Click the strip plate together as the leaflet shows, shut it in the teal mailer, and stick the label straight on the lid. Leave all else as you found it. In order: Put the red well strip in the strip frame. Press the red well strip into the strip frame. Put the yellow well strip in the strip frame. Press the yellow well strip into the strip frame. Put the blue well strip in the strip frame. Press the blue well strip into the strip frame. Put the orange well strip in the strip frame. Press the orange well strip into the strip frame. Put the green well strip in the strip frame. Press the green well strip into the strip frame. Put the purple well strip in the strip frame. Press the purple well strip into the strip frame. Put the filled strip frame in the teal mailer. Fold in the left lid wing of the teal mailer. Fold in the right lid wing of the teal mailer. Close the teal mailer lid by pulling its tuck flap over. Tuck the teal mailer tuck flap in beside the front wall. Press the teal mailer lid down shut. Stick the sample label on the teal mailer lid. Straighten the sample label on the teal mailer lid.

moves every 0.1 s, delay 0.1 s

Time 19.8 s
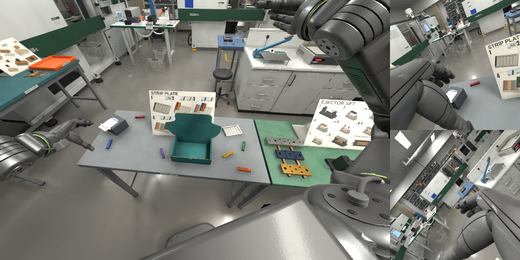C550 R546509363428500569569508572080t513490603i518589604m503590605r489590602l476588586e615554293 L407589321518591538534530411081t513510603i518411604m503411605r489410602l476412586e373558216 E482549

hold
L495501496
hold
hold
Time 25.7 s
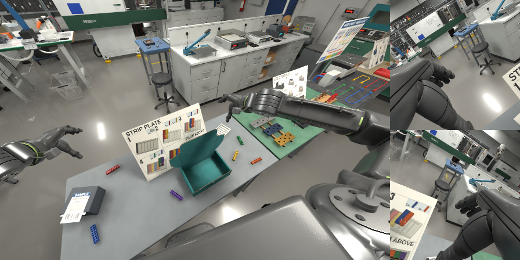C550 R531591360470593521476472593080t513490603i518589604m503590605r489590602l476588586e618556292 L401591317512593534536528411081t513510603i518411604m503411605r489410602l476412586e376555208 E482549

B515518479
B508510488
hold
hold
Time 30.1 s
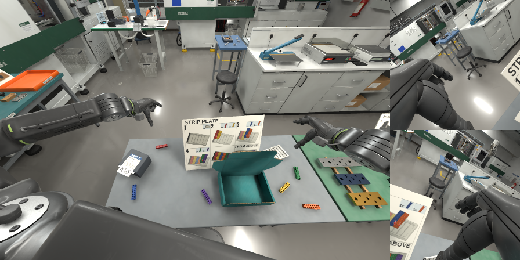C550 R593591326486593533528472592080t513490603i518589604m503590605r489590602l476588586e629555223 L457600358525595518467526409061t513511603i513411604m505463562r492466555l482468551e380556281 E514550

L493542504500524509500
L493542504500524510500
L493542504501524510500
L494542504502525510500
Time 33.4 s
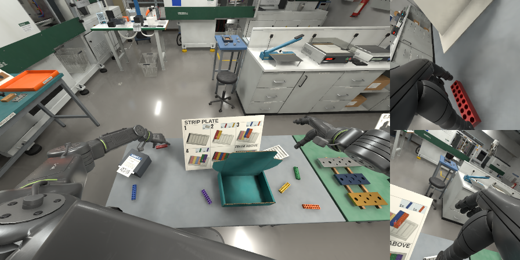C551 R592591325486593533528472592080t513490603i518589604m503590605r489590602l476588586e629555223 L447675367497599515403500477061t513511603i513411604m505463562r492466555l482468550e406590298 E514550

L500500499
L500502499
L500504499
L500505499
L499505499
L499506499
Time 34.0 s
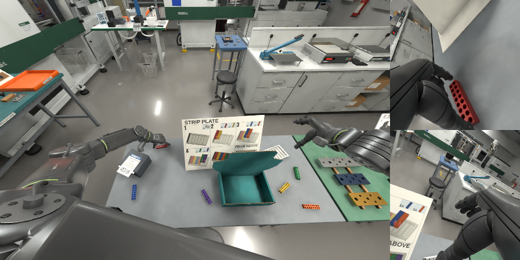C551 R592591325486593533528472592080t513490603i518589604m503590605r489590602l476588586e629555223 L447676367497599515403500477061t513511603i513411604m505463562r492466555l482468550e407591298 E514550

L500506499
L500506499
L500506499
L500499499
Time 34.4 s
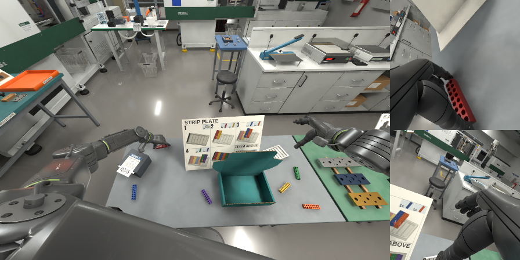C551 R592591325486593533528472592080t513490603i518589604m503590605r489590602l476588586e629555223 L447677367497599515403500477062t513511603i513411604m505463562r492466555l482468550e408592298 E514550

hold
hold
hold
Lt501499501
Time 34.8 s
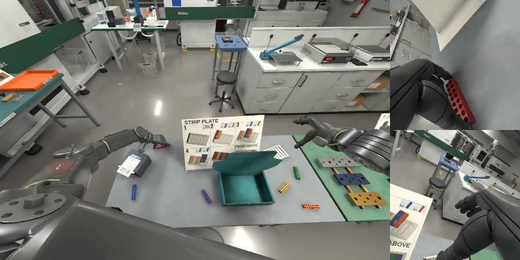C550 R592591326485593533528472592080t513490603i518589604m503590605r489590602l476588586e629555223 L447677367497599515403500477062t512511603i513411604m505463562r492466555l482468550e408592298 E514550

hold
hold
L499498499t500499501
L499494500
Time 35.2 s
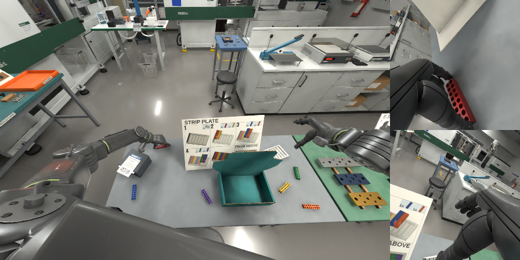C550 R592591325485593533528472592080t513490603i518589604m503590605r489590602l476588586e629555223 L447677367497599515403500477061t513511603i513411604m505463562r492466555l482468550e408592298 E514550

L498493500500499501500
hold
L500496499t500501500
L500498499500500500500
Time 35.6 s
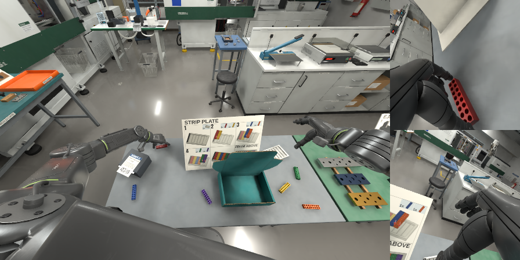C551 R592591325486593533528472592080t513490603i518589604m503590605r489590602l476588586e629555223 L447676367496599515403500476060t513510603i513411604m505463562r492466555l482468550e407591298 E514550

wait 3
Lt500495501i500504501
hold
Lt500496501i500505501
Lt500494500i500507500
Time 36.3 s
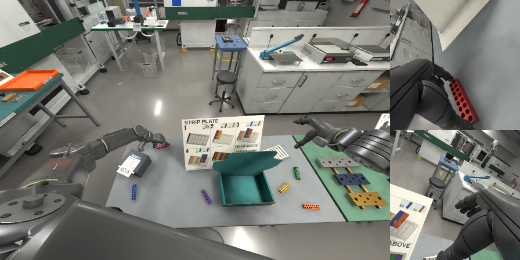C551 R592591325485593533528472592080t513490603i518589604m503590605r489590602l476588586e629555223 L447676367496599515403500476055t513506604i513415605m505463562r492466555l482468550e407591298 E514550

Lt500494500i500507500
Li500506500
Lt500498501i500503501
Lt500492501i500509501m500500499r500500499l500499499
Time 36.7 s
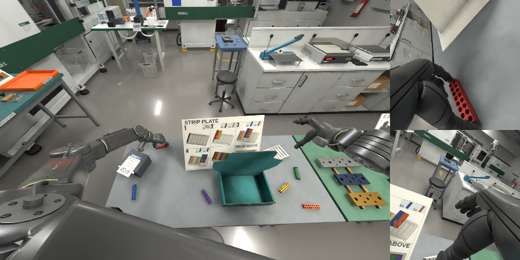C551 R592591325486593533528472592080t513490603i518589604m503590605r489590602l476588586e629555223 L447676367496599515403500476048t513502604i513421605m505463562r492466555l482468550e407591298 E514550

Lt500485501i500515501m500500497r500500497l501500498
Lt500483501i500517501l501500498
Lt501483501i501517500m500500497l501500498
Lm500500497r500500498l501500498
Lr500500498
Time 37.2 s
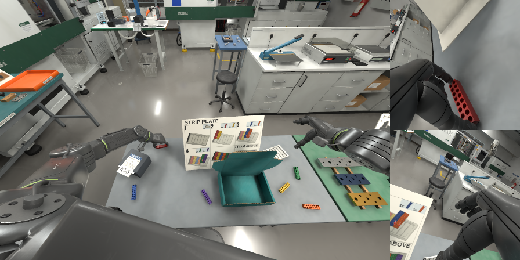C551 R592591325486593533528472592080t513490603i518589604m503590605r489590602l476588586e629555223 L447676367496599515403500476046t513501605i512422605m505463559r492467553l483467548e407591298 E514550

Lt500483501m500500497r500500498l500500498
L500493499
L500483499m500500498r500500498l500500498
L501469498499496498500m500500498r500500498
L503456496498490496500
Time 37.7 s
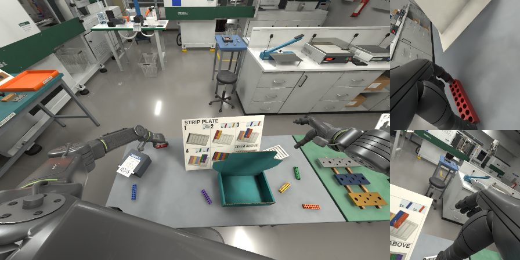C551 R592591325485593533528472592080t513490603i518589604m503590605r489590602l476588586e629555223 L447674367496599515403500476047t513502605i513422605m505463555r492467550l482467546e406590298 E514550

L506446494497484493500
L508441493496480491500m500499498r500499499l500499499
L509439492496478490500e471461490
L509438492496476489500
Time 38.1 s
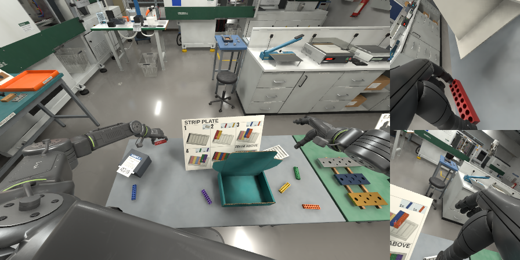C551 R592591325485593533528472592080t513490603i518589604m503590605r489590602l476588586e629555223 L448660366499599513407504463047t512502605i513422605m505463554r492467549l482467544e397581296 E514550

L510438491496476489500
L510438491496476488500
L510438491497476488500t501483501r500499499l500499499
L510439491498476488500
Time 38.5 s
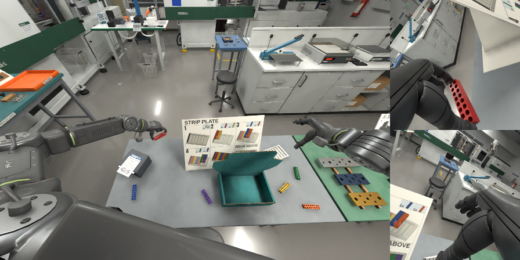C551 R592591325485593533528472592080t513490603i518589604m503590605r489590602l476588586e629555223 L451641364507599510420511441047t512502605i513422605m505462552r492466548l482466544e389570292 E514550

L510439490499475488500
L510439491499475488500
L509439491500475488500r499499500
L509440491501475489500
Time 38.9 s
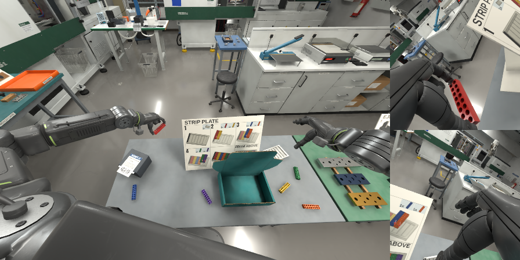C550 R592591325485593533528472592080t513490603i518589604m503590605r489590602l476588586e630555223 L454623361516598511439518423047t512502605i513422605m505462552r492465547l482465543e384562287 E514550

L509441491501475489500
L510441491502475489500
L509445492502477489500
L507452493502480491500
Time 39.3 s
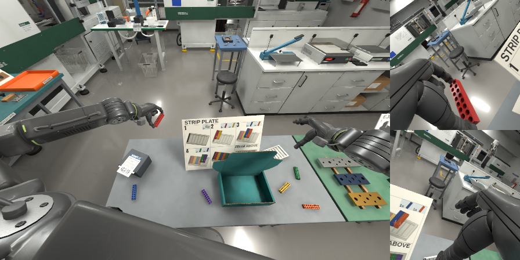C550 R593591326485593533528472592080t513490603i518589604m503590605r489590602l476588586e629555223 L457604359523596517464524410047t512502605i513422605m505462552r491464547l482465543e381558283 E514550

L505464494501486493500
hold
L501490497500496498500
hold
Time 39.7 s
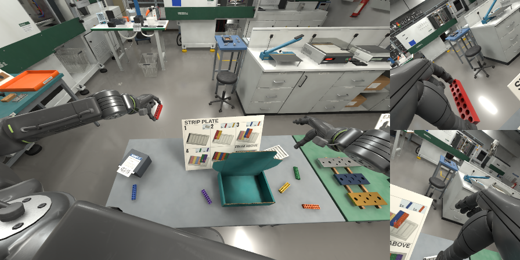C550 R593591326485593533528472592080t513490603i518589604m503590605r489590602l476588586e629555223 L459592358527593523482528406047t512502605i513422605m505462552r491464547l482465543e381556282 E514550

hold
hold
hold
B500498499
B502492497
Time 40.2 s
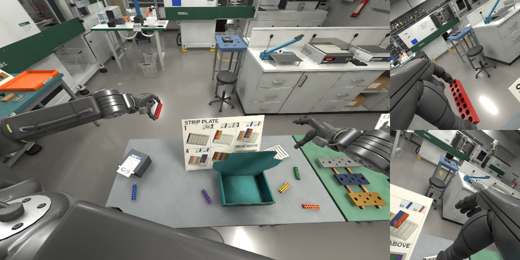C550 R593591326486593533528472592080t513490603i518589604m503590605r489590602l476588586e629555223 L460591358528593523484528405047t512502605i513422605m505462552r491464547l482465543e381556282 E514550

L501499499 B503483495
B505474492
B506466489
B507458486
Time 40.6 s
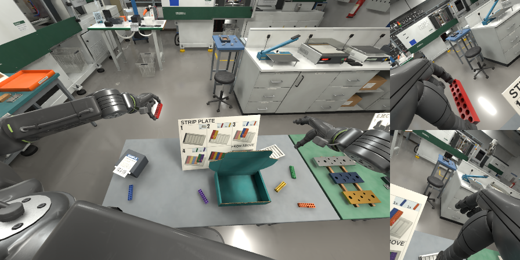C551 R593591326486593533528471592080t513490603i518589604m503590605r489590602l476588586e632555223 L460591358528593523484528405047t512502605i513422605m505462552r491464547l482465543e383556282 E514550

B508451484
B510446482
B510441481
B511437479
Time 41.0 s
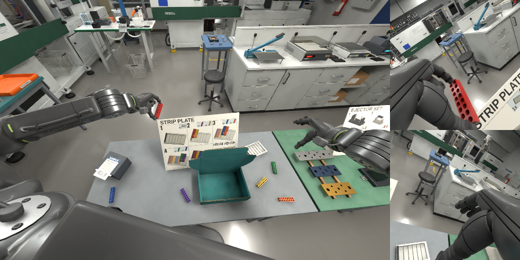C550 R593591325486593533528472592080t513490603i518589604m503590605r489590602l476588586e630555223 L460591358528593523484528405047t512502605i513422605m505462552r491464547l482465543e381556282 E514550

B511434478
B511433478
B511432478
B512432478
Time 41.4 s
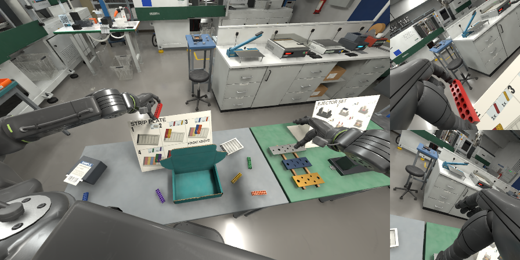C551 R593591325486593533528472592080t513490603i518589604m503590605r489590602l476588586e630555223 L460591358528593523484528405047t512502605i513422605m505462552r491464547l482465543e381556282 E514550

B511434478
B510437479
B510441481
B510446483
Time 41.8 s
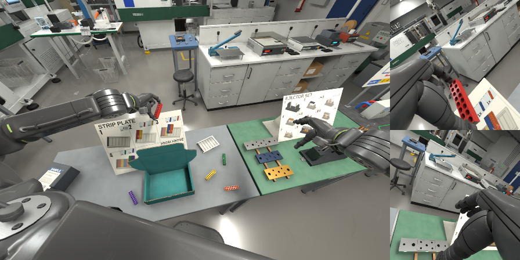C551 R592591325485593533528472592080t513490603i518589604m503590605r489590602l476588586e629555223 L459591358527593523484528405047t512502605i513422605m505462552r491464547l482465543e380556282 E514550

B508453484
B507460486
B506467489
B505475492
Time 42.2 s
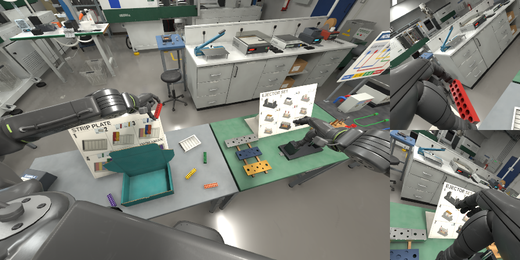C551 R592591325485593533528472592080t513490603i518589604m503590605r489590602l476588586e628555223 L459591358527593523484528405047t512502605i513422605m505462552r491464547l482465543e379556282 E514550

B503483495
Lt502483501i500516500
hold
hold
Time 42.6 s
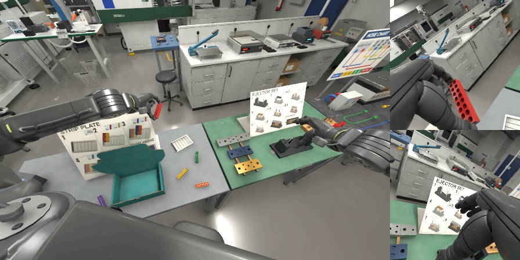C550 R592591326485593533528472592080t513490603i518589604m503590605r489590602l476588586e628555223 L459591358527593523484528405047t513502605i513422605m505462552r491464547l482465543e379556282 E514550

hold
hold
hold
hold
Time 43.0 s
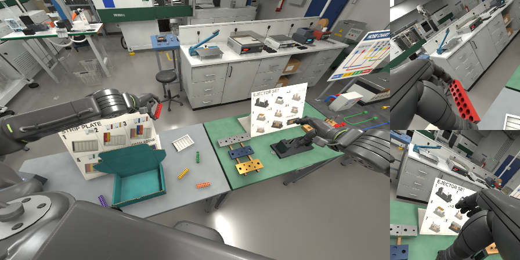C550 R593591326486593533528471592080t513490603i518589604m503590605r489590602l476588586e630555223 L460591358528593523484528405047t514502605i512423605m505462552r491464547l482465543e382556282 E514550

Lt499482500
hold
hold
hold
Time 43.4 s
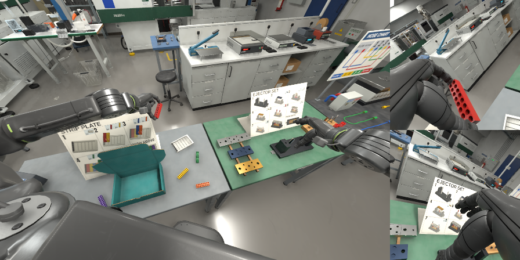C550 R592591326485593533528472592080t513490603i518589604m503590605r489590602l476588586e629555223 L460591358528593523484528405047t513501604i512422605m505462552r491464547l482465543e381556282 E514550

hold
hold
L503510501499497503500
L505522503498493505500
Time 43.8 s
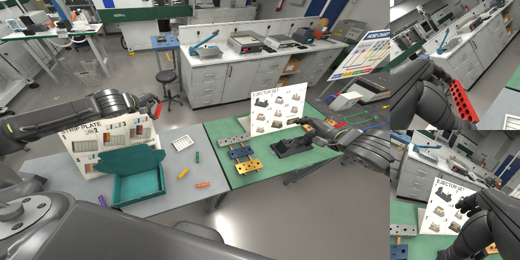C550 R593591326486593533528472592080t513490603i518589604m503590605r489590602l476588586e629555223 L460591358528593523484528405047t512501604i512422605m505462552r491464547l482465543e381556282 E514550

L509537506496488509500
L512548509495484512500
L515554510494482514500
L515557511494481514500
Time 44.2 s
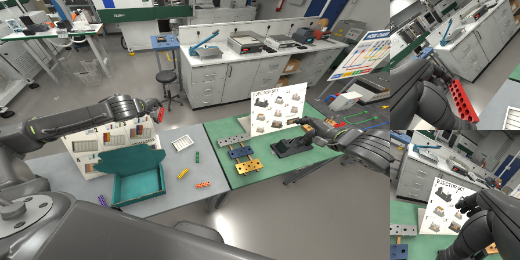C550 R593591326486593533528472592080t513490603i518589604m503590605r489590602l476588586e630556223 L462600360519596522491524403047t512501604i512422605m505462552r491464547l482465543e385562289 E514550

L515555510494482514500
L514552508494483513500e542527534
L515551507493484512500e543498542
L514551508493484512500e549473551
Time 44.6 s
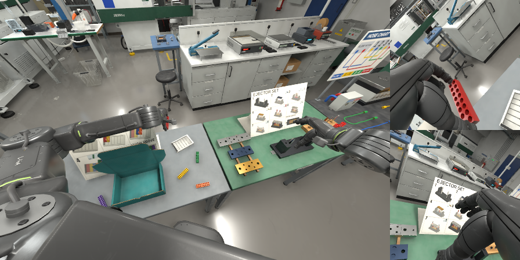C551 R592591325486593533528472592080t513490603i518589604m503590605r489590602l476588586e629555223 L465618363501599516507516402047t512501604i512422605m505462552r491464547l482465543e397574299 E514550

L512551510493483512500e557464553
L509552513492481513500e564470548
L508552514491480513500e570485539
L509553513491480512500e571501529
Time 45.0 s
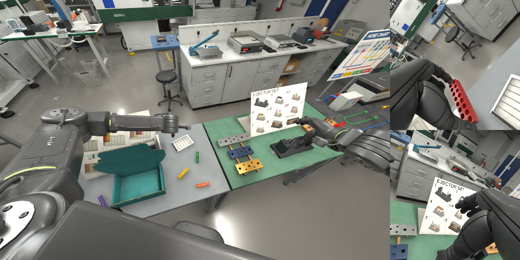C551 R592591325486593533528472592080t513490603i518589604m503590605r489590602l476588586e629555223 L470634365487599507522509403047t512501604i512422605m505462552r491464547l482465543e413567315 E514550

L511553512490480512500e575512521
L512555511490480511500t499483501i502517500e579521513
L512553511490481510500e580527505
L511547510491484508500
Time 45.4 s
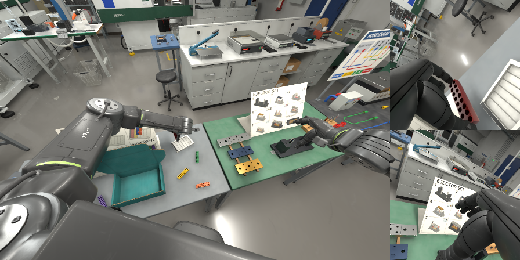C551 R592591325486593533528472592080t513490603i518589604m503590605r489590602l476588586e629555222 L472651369474596492542504409047t512501604i512422605m505462552r491464547l482465543e435568323 E514550

L510537507493487506500
L506523502t502483501i501516500
hold
hold
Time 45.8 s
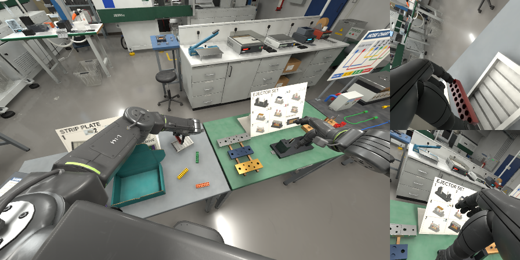C551 R592591325485593533528472592080t513490603i518589604m503590605r489590602l476588586e629555222 L475663372469593480555500417047t511502604i513422605m505462552r491464547l482465543e453577321 E514550

hold
hold
hold
hold
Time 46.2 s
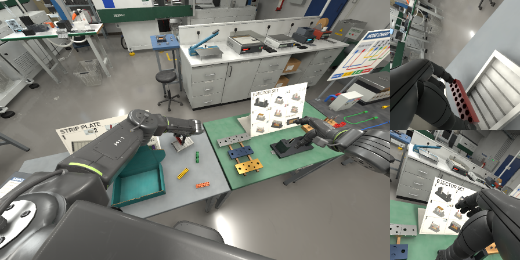C551 R592591325485593533528472592080t513490603i518589604m503590605r489590602l476588586e629555222 L475665372469593479556500417047t512502604i513422605m505462552r491464547l482465543e455579321 E514550

L499500499
L498500499t502482501i500516500
hold
hold
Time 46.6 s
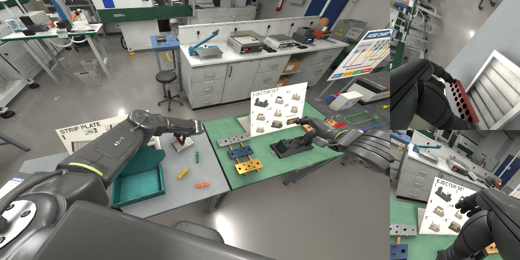C551 R592591325485593533528472592080t513490603i518589604m503590605r489590602l476588586e629555222 L475665372469593479556500417047t512501604i513422605m505462552r491464547l482465543e455579321 E514550

L494504495500499501500
L490508491
L487512488500498501500
L486513488500498501500
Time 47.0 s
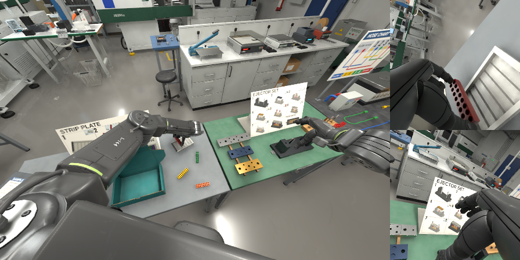C551 R592591325485593533528472592080t513490603i518589604m503590605r489590602l476588586e629555222 L474666370469592479557500418047t513501605i513422605m505462552r491464547l482465543e454579320 E514550

L489513490
L493511493
L496510496
L498508498
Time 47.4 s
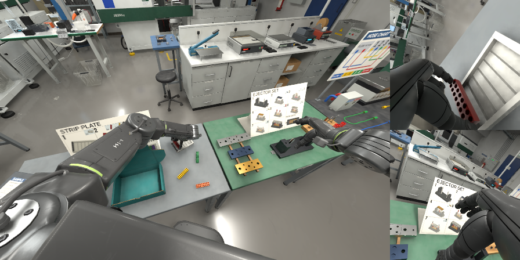C551 R592591325485593533528472592080t513490603i518589604m503590605r489590602l476588586e629555222 L471670368468592478558501419047t513501605i513422605m505462552r491464547l482465543e453581320 E514550

L498508498
L498507498
L497506498
L498505499
